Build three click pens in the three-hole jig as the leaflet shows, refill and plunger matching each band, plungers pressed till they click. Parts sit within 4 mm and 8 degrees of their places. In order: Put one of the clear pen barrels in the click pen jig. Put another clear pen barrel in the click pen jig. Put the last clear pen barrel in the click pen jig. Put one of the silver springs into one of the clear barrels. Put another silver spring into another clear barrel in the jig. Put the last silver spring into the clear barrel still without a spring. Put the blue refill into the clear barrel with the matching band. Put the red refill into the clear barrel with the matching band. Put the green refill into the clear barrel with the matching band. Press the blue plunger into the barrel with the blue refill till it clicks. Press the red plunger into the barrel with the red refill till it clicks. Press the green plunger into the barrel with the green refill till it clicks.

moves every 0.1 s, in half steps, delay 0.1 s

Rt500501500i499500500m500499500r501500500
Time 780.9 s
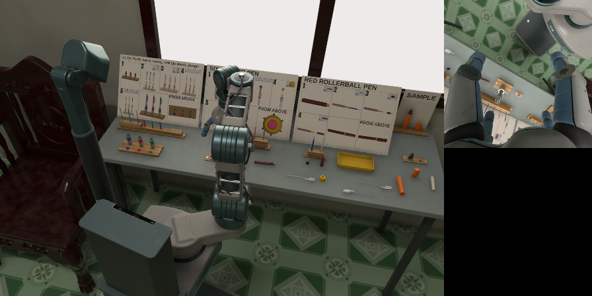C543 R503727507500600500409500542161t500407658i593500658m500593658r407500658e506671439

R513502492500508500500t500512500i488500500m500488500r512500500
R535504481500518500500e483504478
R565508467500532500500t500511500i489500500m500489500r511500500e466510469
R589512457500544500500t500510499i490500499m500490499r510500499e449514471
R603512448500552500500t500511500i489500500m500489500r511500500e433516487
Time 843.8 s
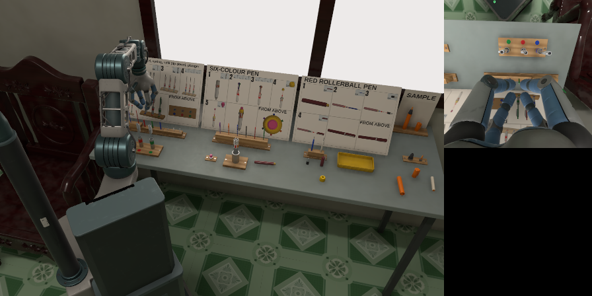C543 R413745586500600500443500583021t500480657i520500658m500519657r480500658e412660516

hold
hold
hold
hold
R517512507t500503500i498500500m500498500r503500500
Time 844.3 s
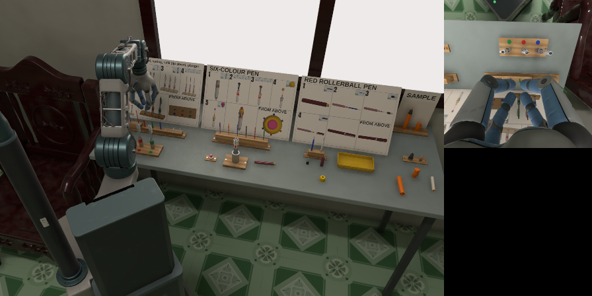C543 R414745586500600500444500583021t500480657i520500658m500519657r480500658e412660516

R534526514500502500500t500503499i495500498m500495498r505500498
R553544522t500502500i498500500m500498500r502500500
R562560527500502500500t500502499i495500498m500496498r504500498
R559574527500502500500t500499501i501500501m500502501r499500501
R550582523t500500501m500501501
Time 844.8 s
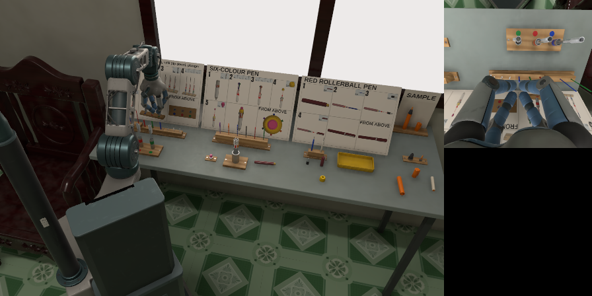C543 R426756591500600499445501584014t500483657i516500657m500516656r484500657e417665523

R536586515503502500500i502500501
R525586510
R511578505
R503564502500500500500t500506500i495500500m500495500r505500500
R498542499
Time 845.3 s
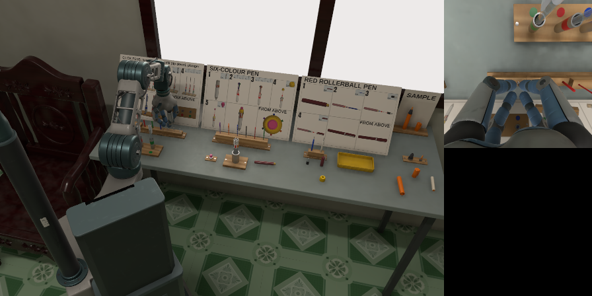C543 R433779594500600500446500584016t500483658i517500658m500517658r483500658e423676532

R498524499t500506500i495500500m500495500r505500500
R498512499t500506500i494500500m500494500r505500500
Rt500507499i494500500m500494500r506500500
Rt500506499i494500500m500494500
Rt500504498i496500498m500496498r503500499
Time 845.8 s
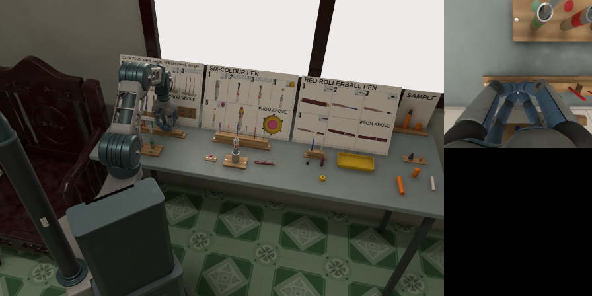C543 R433784594500600500446500584002t500491659i511500659m500511659r490500658e423679534

Rt500505496i493500495m500491494r507500495
Rt500507496i491500494m500488493r510500494
Rm500489493
Rt500506497i492500496r509500495
R500498500
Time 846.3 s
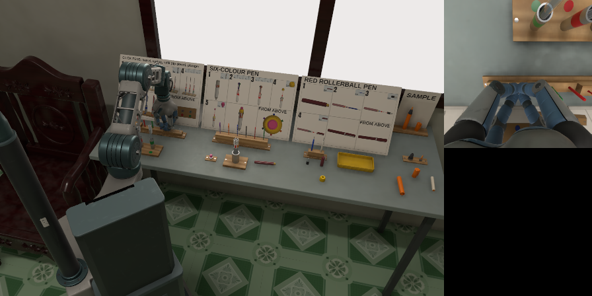C543 R433783594500600500446500584000t500492658i509500658m500511658r491500657e423679534

R500486500
R500470500
R500442500
R500418500
R493402495
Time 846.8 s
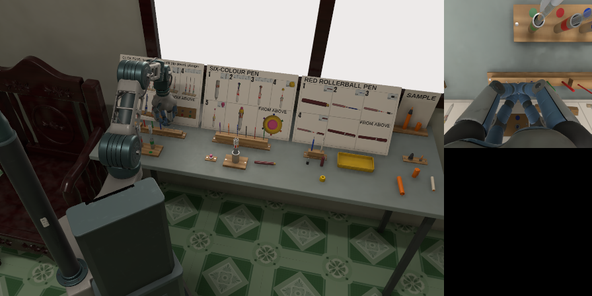C543 R433774594500600500446500584000t500492658i510500658m500511658r491500657e423676532

R484398491t500507496i490501494m499487493r510501494
R464404482i489501494m499486492r511501493
R445416471t500508496i489501494m499485492r512501493
R426440460t500507496i489501494m499486492r512501493
R411464452i489501494r511501494
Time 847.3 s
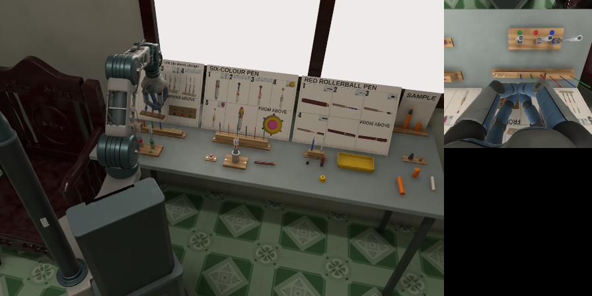C543 R424749589500600501446500584000t500493657i509500657m500511658r491500657e418664521

R405484448i489501494r511501494
R405496448i489501494r511501494
R410502451i489501494r511501494
R421502456i489502494r511502494
R441502468t500506497i491502495m499487493r510502494
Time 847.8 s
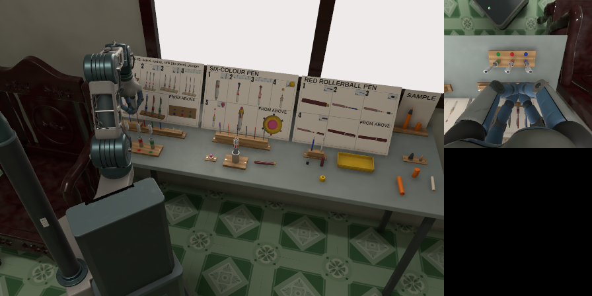C543 R399747575500600500446500584000t500493657i509500657m500511658r491500657e405656509

R463502479t500504498i493502496m499489494r508502495
R483502490i493502496m499489494r508502495
Ri493502496m499489494r508502496
Ri492502496m499488494r508502496
Ri492502496m499488494r508502496
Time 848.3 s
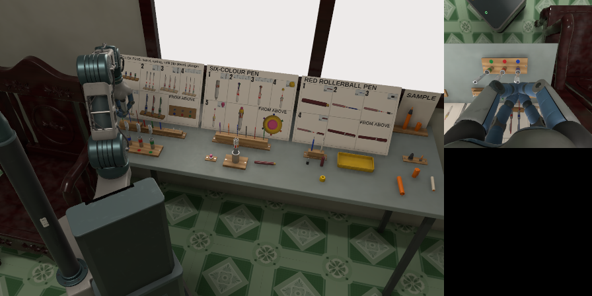C543 R392747572500600500446500584000t500492657i510500657m500511658r491500657e401655505

Ri492502497m499488494r509502496
R502504501i493502496m499488493r509502495
R502508501i493502496m499488493r509502495
R500510500i492502496m499488494r508502496
R500512500i492502496m499488494r508502496
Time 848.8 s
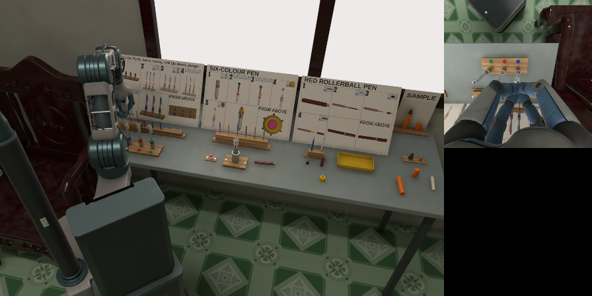C543 R392748572500600500446500584000t500492658i510500658m500511657r491500657e401655506

R500512500i492502496m499488494r508502496
R500510500i492502496m499488493r508502495
R501510498i492502496m499488493r509502495
R501510498i492502496m499488493r509502495
R502510501i492502496m499489494r508502496
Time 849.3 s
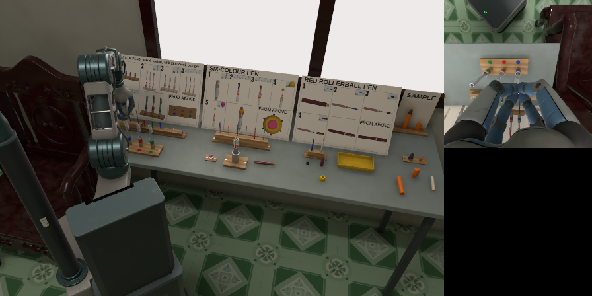C543 R392751572500600500446500584000t500492658i510500658m500510657r491500657e401656507

R502510501i492502496m499489494r508502496
R500512500i492502496m499488494r508502496
R500512500i492502496m499488494r509502495
R500510500i492502496m499488494r509502495
R500508500i492502496m499487493r509502495
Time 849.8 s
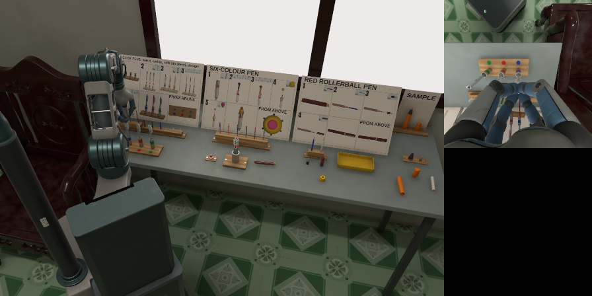C543 R392754572500600500446500584000t500492658i510500658m500511658r491500657e401656508

Ri492502496m499487493r509502495
Ri492502496m499488493r509502495
Ri492502496m499488493r509502495
Ri492502496m499488493r509502495
Rt500504498i494502497m499491495r506502496
Rt500501500i498501499m500497499r502501499
R500502500t500499500i501500500m500501500r499500500
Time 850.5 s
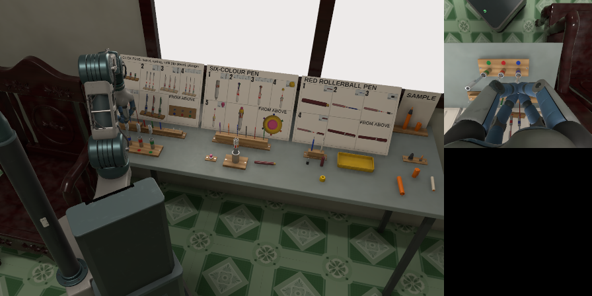C543 R392755572500600500446500584000t500492658i510500658m500511658r491500657e401656509

R500504500t500497500i503500500m500503500r497500500
Rt500495500i505500500m500505500r495500500
R500498500t500491499i508500499m500507499r492500500
R500492500t500493500i505500500m500504500r495500501
R503476500t500496500
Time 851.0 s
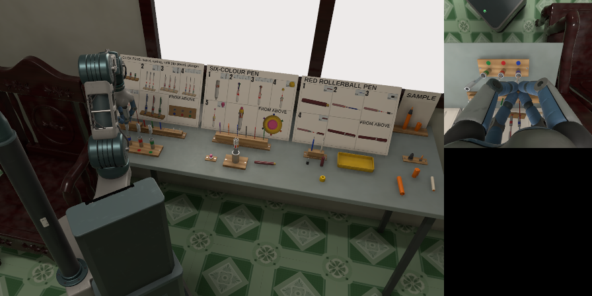C543 R392755572500600500446500584008t500488658i513500658m500514658r487500657e401656509

R512464504
R543472518
R575490533
R588508538
R588514538
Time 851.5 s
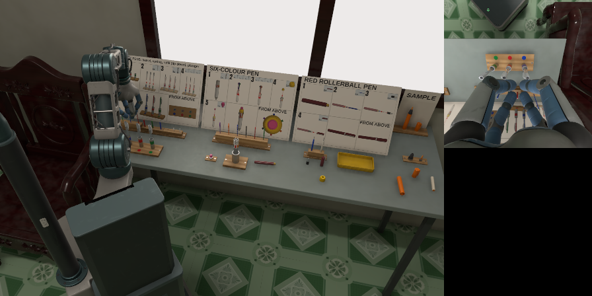C543 R401749575500600500446500584017t500482658i518500658m500518658r483500658e405656509

R587518537
R588522538
R586530538
R581538535
R573550532
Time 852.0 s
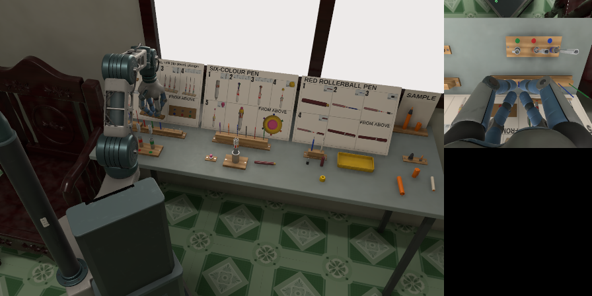C543 R425755586500600499446501584017t500482658i518500658m500518658r483500658e417663520

R564564528
R545576520
R528582512
R514574505
R503562502t500506500i494500500m500494500r506500500
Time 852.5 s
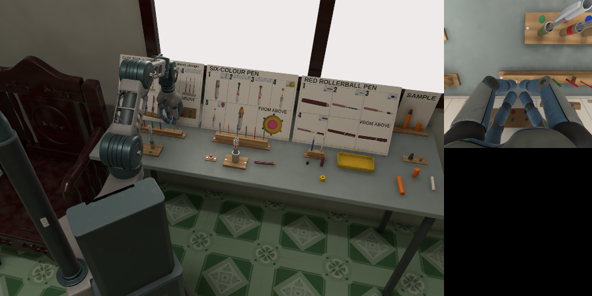C543 R440773592500600499446501584017t500482658i518500658m500518658r483500658e427674530

R500542500
R498524499t500506500m500494500r506500500
R498510499t500506499i494500499m500494499r506500499
Rt500506499i494500499m500494499r507500499
Rt500506499i494500499m500493499
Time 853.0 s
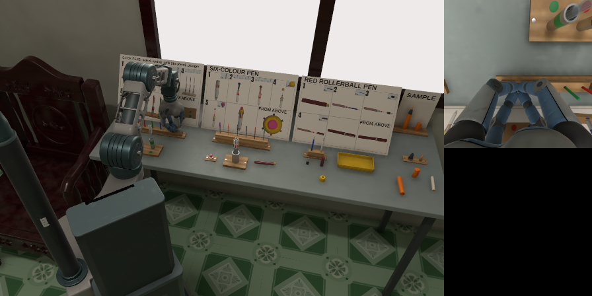C543 R440783592500600500446500584005t500488658i512500658m500512658r488500658e428679534

R500500500t500502499i497500498m500496498r503500498
Rt500504497i493500495m500491495r508500495
Rt500507495i488500492m500487491r512500492
Rt500508495i487500493m500486492r513500492
Rr512500493
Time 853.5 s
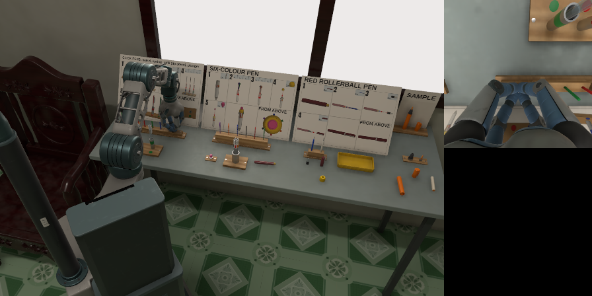C543 R440783592500600500446500584000t500491658i510500657m500510658r491500658e428679534

R500498500m500487493
R500486500
R498470499
R498446499
R500424500
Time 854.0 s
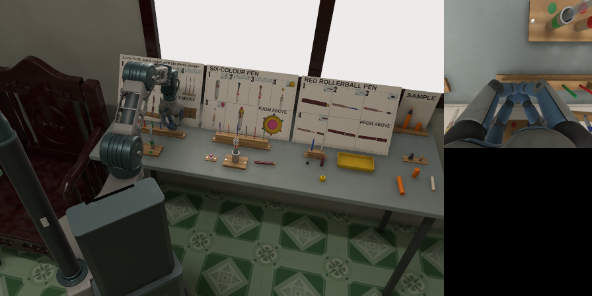C543 R440780592500600500446500584000t500492657i510500657m500510658r492500657e427677533

R497408498
R489402492
R473406483
R456416472
R438436459
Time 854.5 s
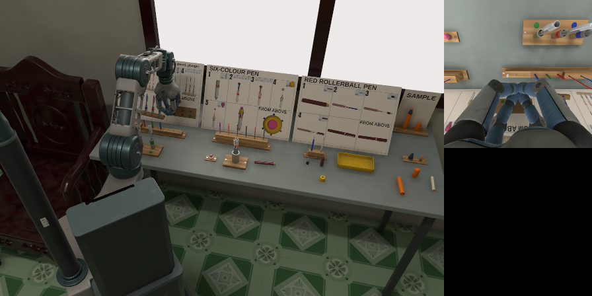C543 R437757591500600500446500584000t500492657i510500657m500510658r492500657e424667524

R427456451
R419478445
R416492443
R419500445
R429502452
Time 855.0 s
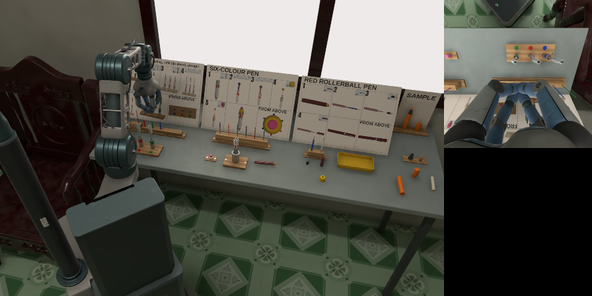C543 R420746579500600500446500584000t500492657i510500657m500510658r492500657e413656509

R448502466
R469502478
R485502490t500506497i487501493m501486492r511501494
hold
R500500500
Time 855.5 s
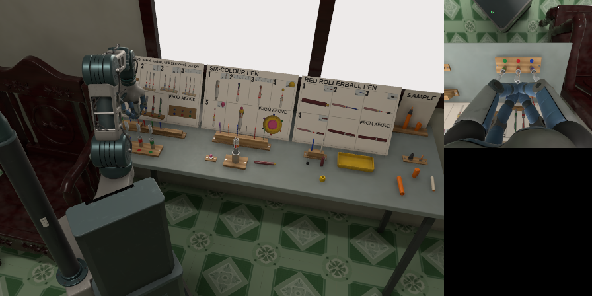C543 R406747569500600500446500584000t500492657i510500657m500510658r492500657e407654502

hold
hold
R500504500
R500508500
R500512500
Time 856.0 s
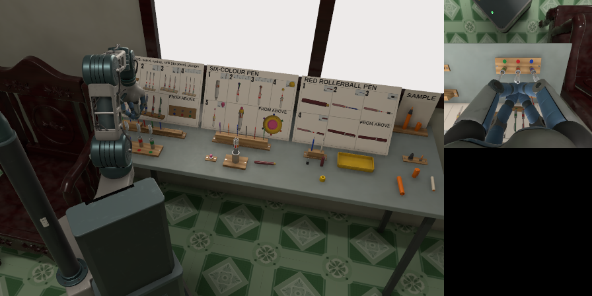C543 R406747569500600500446500584000t500492657i510500657m500510658r492500657e407654503

R500512500i487501493m501486492r511501494
R500510500i487501493m501486492r511501494
R502510501i487501493m501486492r511501494
R502510501i487501493m501486492r511501494
R500510500i487501493m501486492r511501494
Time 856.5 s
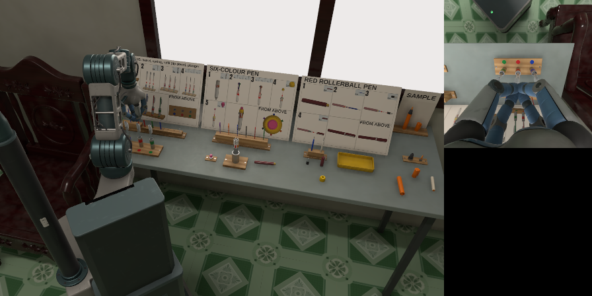C543 R406750569500600500446500584000t500491657i510500657m500510658r491500657e407654504

R500510500i487501493m501486492r511501494
R500512500i487501493m501486492r511501494
R500512500i487501493m501486492r511501494
R500510500i487501493m501486492r511501494
R500508500i487501493m501486492r511501494
